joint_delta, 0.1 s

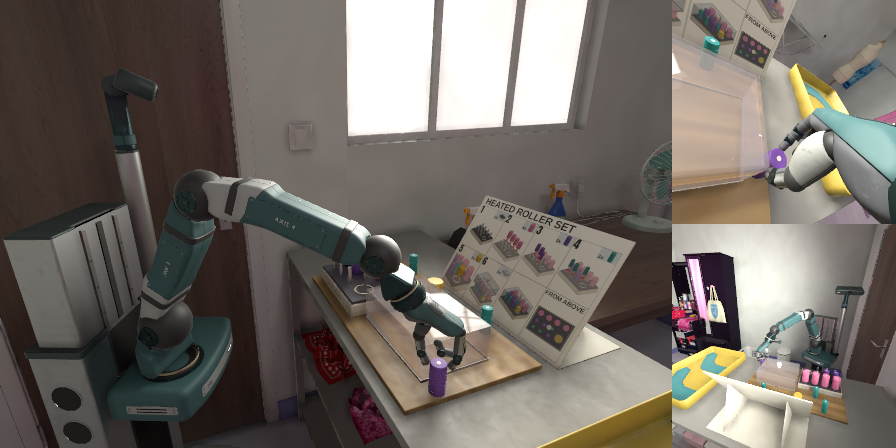R joints 13 19 92 32 0, 650 -125 82, 0 0 -100, 97 -24 0, 19, tips 15 23 124, 15 70 125, 7 43 74. Torso joints 411. Base. Camera 501 -704 550, -6 95 -32, 100 5 -2

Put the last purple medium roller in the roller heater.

R501502507491499494t500507499i500493499m500500498
